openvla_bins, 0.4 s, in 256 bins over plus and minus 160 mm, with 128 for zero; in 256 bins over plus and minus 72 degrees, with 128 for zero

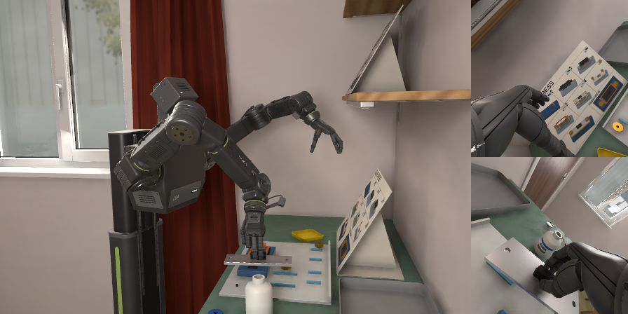R 64 273 1154, 2 99 12, -15 12 -98, 11, tips 13 28 104, 20 51 105, 6 52 105, -8 36 47, -18 35 43. L 327 -24 1500, 2 99 13, -89 -4 45, 81, tips 13 10 103, 18 -89 104, 3 -90 105, -11 -90 102, -24 -88 86. Base. Camera 527, -2 -99 -13

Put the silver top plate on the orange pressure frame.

129 117 164 127 84 123 0 128 128 128 128 128 128 128 128 128 128 128 128 128 128 128 128 128 128 128 128 128 255 128 128 128 128 128 128 128 128 128 128 128 128 128 128 128 128 128 128
